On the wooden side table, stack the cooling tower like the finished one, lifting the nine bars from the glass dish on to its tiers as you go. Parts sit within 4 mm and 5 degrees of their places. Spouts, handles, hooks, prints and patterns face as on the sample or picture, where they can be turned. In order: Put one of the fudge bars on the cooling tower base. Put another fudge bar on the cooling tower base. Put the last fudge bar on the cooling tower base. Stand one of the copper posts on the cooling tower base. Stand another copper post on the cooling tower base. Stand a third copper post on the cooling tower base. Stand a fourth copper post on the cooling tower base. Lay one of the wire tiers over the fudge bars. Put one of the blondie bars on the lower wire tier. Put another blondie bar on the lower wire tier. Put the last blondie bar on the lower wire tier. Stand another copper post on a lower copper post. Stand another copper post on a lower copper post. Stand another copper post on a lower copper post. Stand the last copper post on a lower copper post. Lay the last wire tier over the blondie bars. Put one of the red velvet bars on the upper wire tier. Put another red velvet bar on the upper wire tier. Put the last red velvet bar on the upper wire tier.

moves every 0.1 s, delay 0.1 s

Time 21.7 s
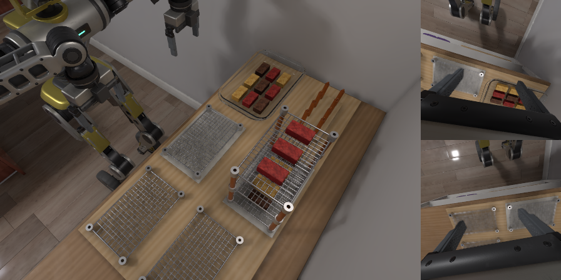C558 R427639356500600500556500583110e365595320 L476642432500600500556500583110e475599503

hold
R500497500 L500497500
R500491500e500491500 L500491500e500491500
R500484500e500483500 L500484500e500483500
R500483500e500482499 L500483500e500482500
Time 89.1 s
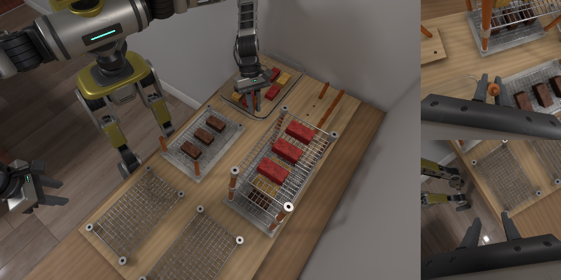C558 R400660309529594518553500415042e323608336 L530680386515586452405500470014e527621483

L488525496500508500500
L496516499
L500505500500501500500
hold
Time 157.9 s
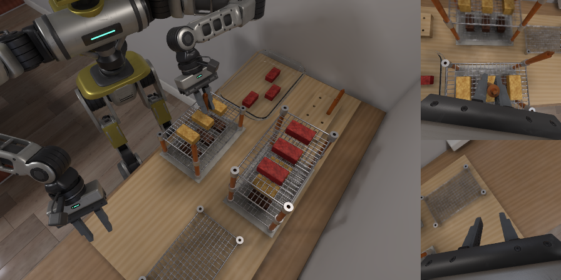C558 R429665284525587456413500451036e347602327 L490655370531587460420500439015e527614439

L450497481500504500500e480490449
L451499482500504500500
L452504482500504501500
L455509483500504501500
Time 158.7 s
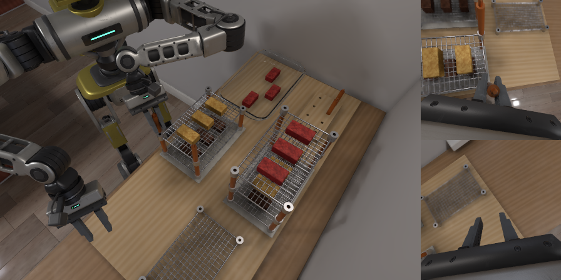C558 R429665284525587456413500451036e347602327 L458662359527587458415500447015e510615409

hold
hold
L500501500500501500500
L499503501
L499505502500501501500
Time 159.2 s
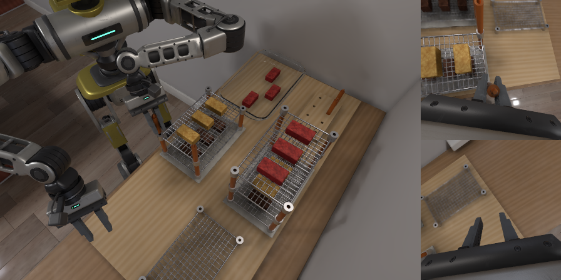C558 R429665284525587456413500451036e347602327 L458663359526587458415500447015e511615409

L500505501
L500505500
L500505500
L500506500
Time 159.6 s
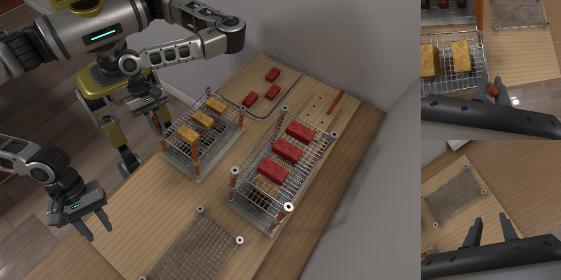C558 R429665284525587456413500451036e347602327 L458665359525587458415500448015e511617409

L500506500
L500504500
hold
L500501500500500500521
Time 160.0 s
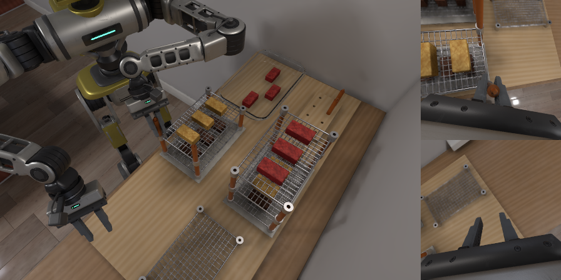C558 R429665285525587456413500451036e347602327 L458667359525587458415500448015e511618409

hold
hold
hold
hold
hold
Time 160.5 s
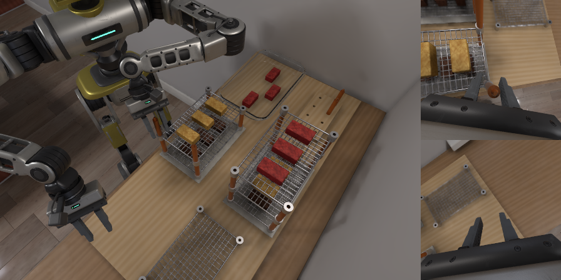C558 R429665284525587456413500451036e347602327 L458667359525587458415500448036e511618409

L494493509
L489484518
L487471521500499499500e494471496
L489461520500498499500e492450500
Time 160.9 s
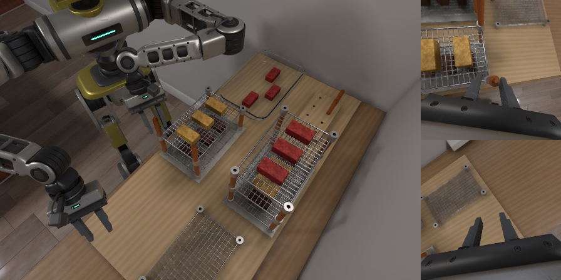C558 R429665284525587456413500451036e347602327 L455662364525587458415500448036e510612408

L496455517500496500500e493445509
L506455515500494500500e499450520
L526469514499494500500e513471532
L543487513499494500500
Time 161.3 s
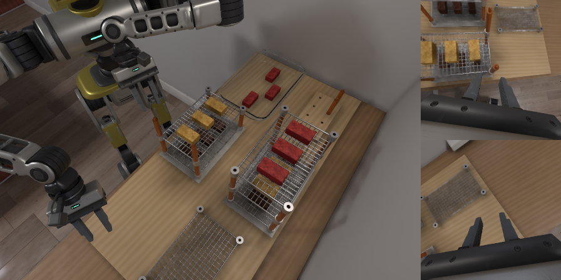C558 R429665284525587456413500451036e347602327 L454645371529586459418500443036e508594413

L551502513500494499500
L552510512500494499500
L552512511500494499500
L552513511500494499500
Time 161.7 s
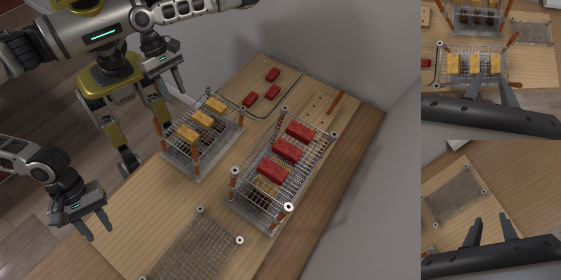C558 R429665284525587456413500451036e347602327 L478644377533586461424500435036e524599437

L552512510499494499500
L552512510499494499500e511517548
L551512511500494499500e507516545
L551512511500494499500e504519541
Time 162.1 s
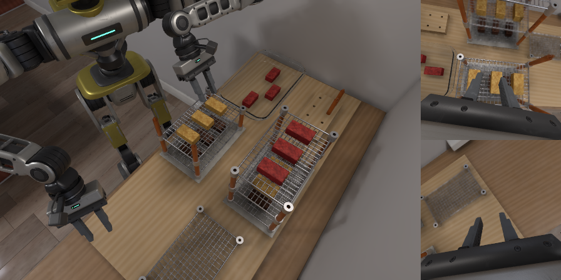C558 R429665285525587456413500451036e347602327 L502650381537585463430500428036e530607457

L552512511499494499500e500516538
L552512511499494499500
L551511511500494499500
L551511511500494499500
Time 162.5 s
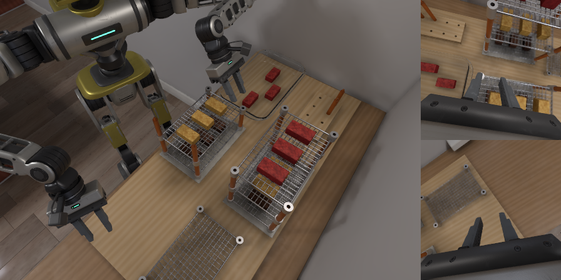C558 R429665285525587456413500451036e347602327 L522655385541585466436500423036e530613470

L552512511499494499500
L552512511499494499500
L551512511499494499500
L551512511500494499500
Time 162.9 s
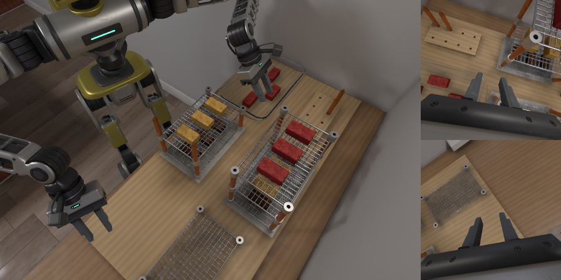C558 R429665285525587456413500451036e347602327 L548661391545584470444500417036e528617480

L552511511500494499500
L552511511499495499500
Re500500500 L551512511499495499500e501499496
L551512511499494499500
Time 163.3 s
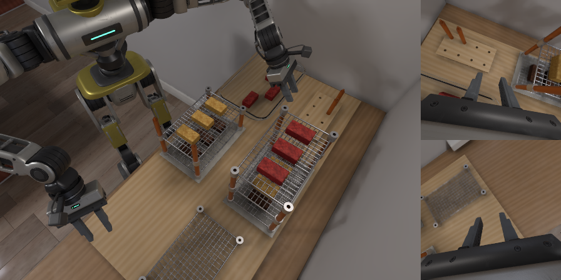C558 R429665285525587456413500451036e347602327 L571666395548583473452500413036e528618480

L551510509499494499500
L551511510500494499500
L551512510500494499500
L549511509499494499500
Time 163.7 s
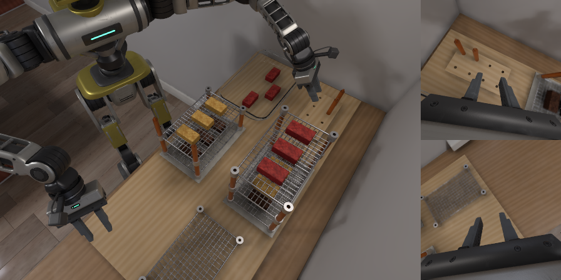C558 R429665285525587456413500451036e347602327 L595672400552583478460501408036e529619473

L542509507499495499500
L532507505500496499500
L517504502
hold
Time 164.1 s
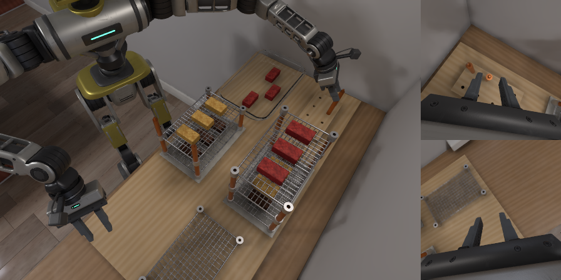C558 R429665284525587456413500451036e347602327 L612676404554582482466501406036e530621463

hold
hold
hold
hold
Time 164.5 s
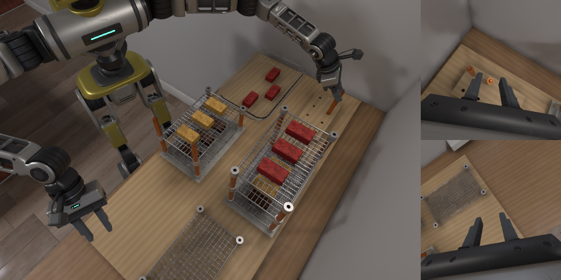C558 R429665285525587456413500451036e347602327 L612676403554582481466501406036e530621463

L500500499
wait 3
L501509499
L503518498499500500500
L504527498
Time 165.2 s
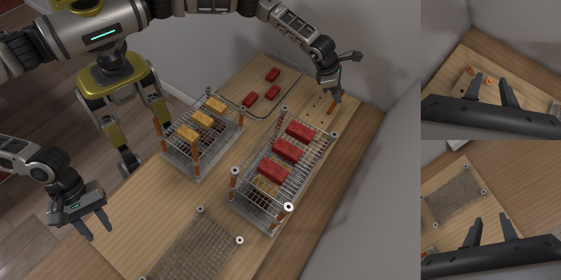C558 R429665284525587456413500451036e347602327 L612680403554582481466500406036e530623462

L505530498
L504527498
L504521499
L503517500
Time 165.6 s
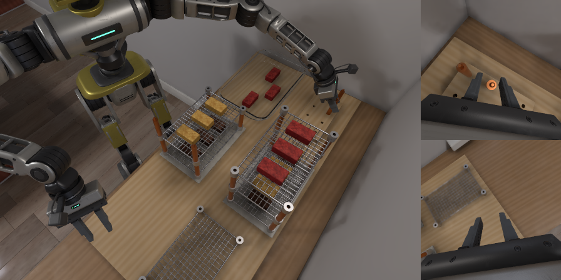C558 R429665284525587456413500451036e347602327 L614692402554582481466500406036e530628456

L502513499
L501507500
hold
L500500500
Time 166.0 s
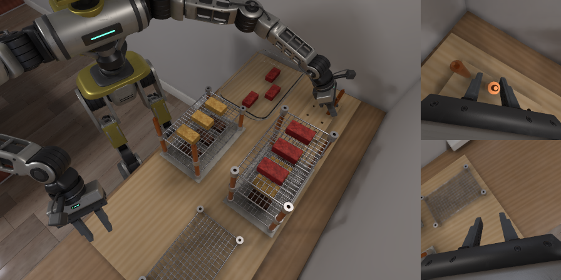C558 R429665284525587456413500451036e347602327 L615695402554582481466500406036e529630454

L500500500500501500464
hold
hold
hold
hold
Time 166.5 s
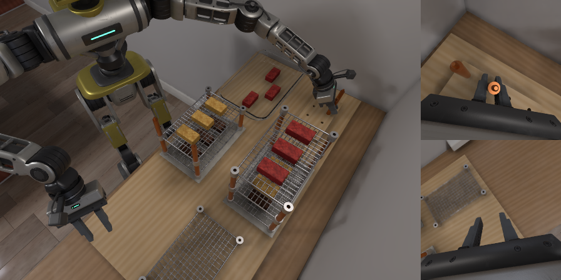C558 R429665284525587456413500451036e347602327 L615695402554582480465500406014e529630454

hold
L500489500
L497478500
L484471500
L470471501500499500500e501478535
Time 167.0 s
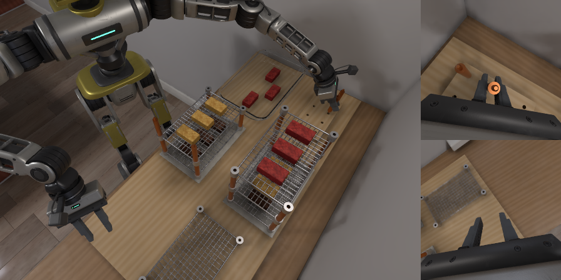C558 R429665284525587456413500451036e347602327 L613689402554582480466500406014e530628457

L459477502
L453484502
L451488501
L451488500
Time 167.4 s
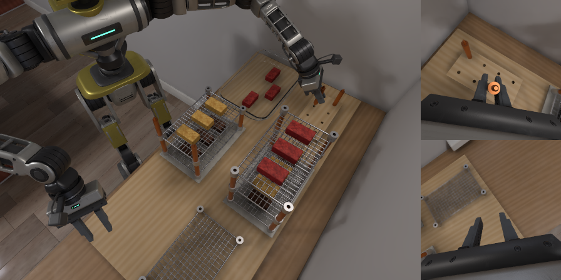C558 R429665284525587456413500451036e347602327 L592679403554582480466500406014e529620476

L451488498
L451488496500499501500
L451488493
L452488490501499500500
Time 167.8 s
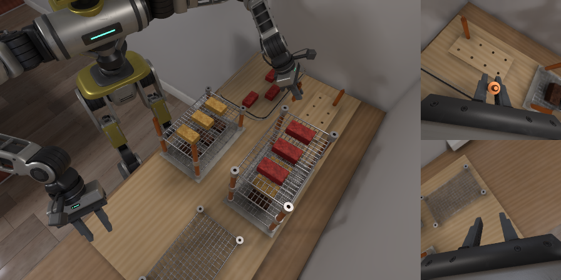C558 R429665285525587456413500451036e347602327 L571673402554582480467499406014e527619483

L453489488
Re500501500 L453489485e504495487
L453488483
L455488481
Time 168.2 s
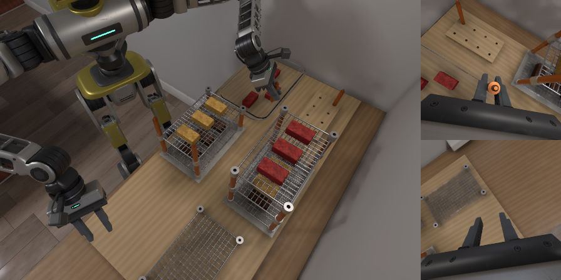C558 R429665285525587456413500451036e347602327 L550668396555581481468500405014e528618478

L456489480500499501500
L458489481
L465490485
L474493489501500500500e502494477
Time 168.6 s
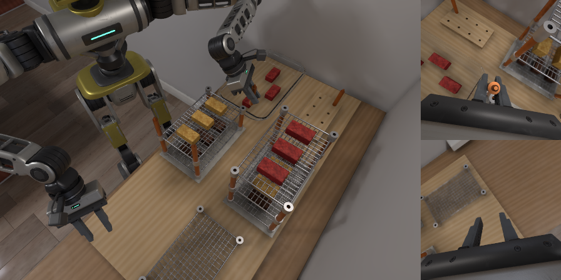C558 R429665284525587456413500451036e347602327 L533663389555582482469500405014e530617467

L486497494e501494487
hold
hold
hold
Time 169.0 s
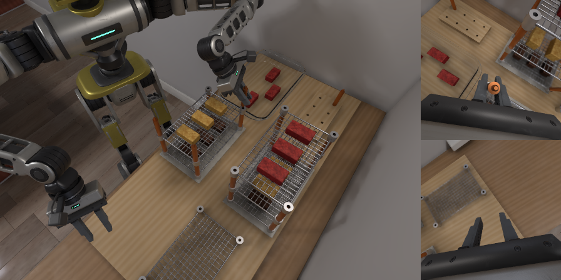C558 R429665285525587456413500451036e347602327 L528662387555582482469500405014e530615461

hold
L501502500
L501504500499500500500
L500505500
L500505500
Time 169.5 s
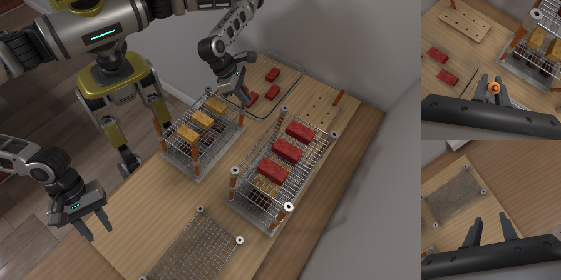C558 R429665284525587456413500451036e347602327 L528663387555582482469500405014e530615461

L500505499
L500505500
L500505500
L500505500
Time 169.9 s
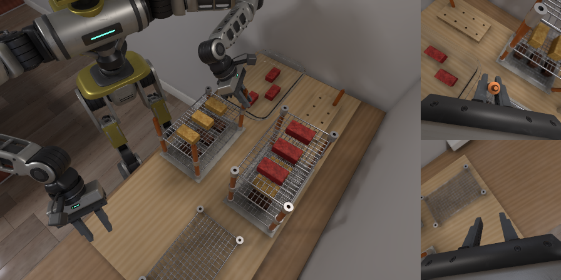C558 R429665284525587456413500451036e347602327 L528666387555582482469500405014e530616461

hold
L500501500500500500521
hold
hold
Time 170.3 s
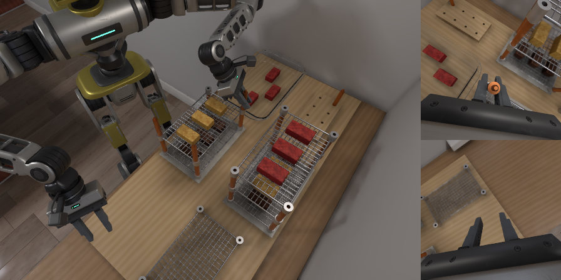C558 R429665284525587456413500451036e347602327 L528667387555582482469500405032e530617461

hold
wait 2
L491494503
L481486506
L476475507
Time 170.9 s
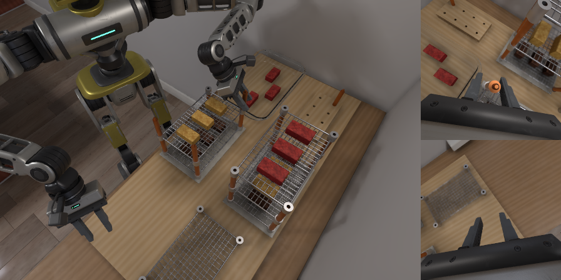C558 R429665284525587456413500451036e347602327 L526665388555582482469500405035e530616461

L476465507500501499500
L483458506500502498500
L495455505499503497500e497480503
L515465508499503497500
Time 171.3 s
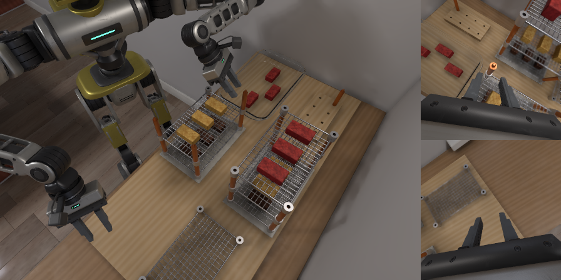C558 R429665284525587456413500451036e347602327 L517648391556580480466500406035e530608460

L534479511499503497500
L545495512499503496500
L548506512499503496500
L549511511499503496500
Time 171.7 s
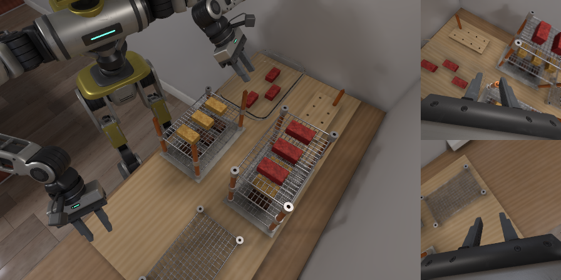C558 R429665285525587456413500451036e347602327 L532642395559577476462500408035e528612476

L549511511498503496500
L548511511498503496500
L548512511498504496500
L548512511498504496500
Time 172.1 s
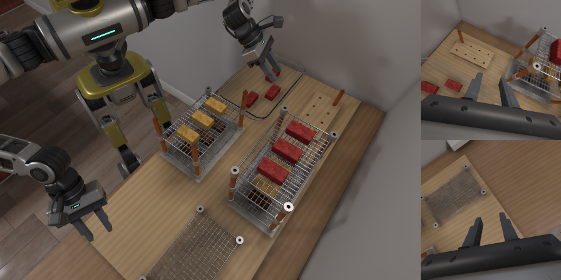C558 R429665285525587456413500451036e347602327 L554646400562573471458500409035e525617488

L548511511498503496500
L548511510498503497500
L548511510498503497500
L548511511498503496500
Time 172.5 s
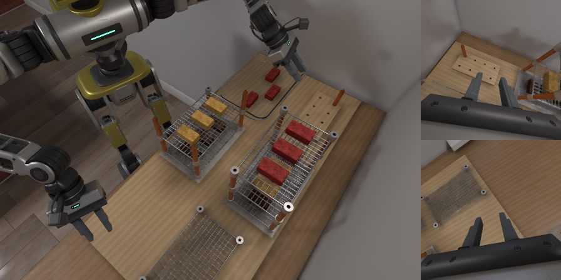C558 R429665284525587456413500451036e347602327 L576651404564569466453500412035e523618493

L547512511498503496500
L547512510498503497500
L547512509498504497500
L547513509497504496500
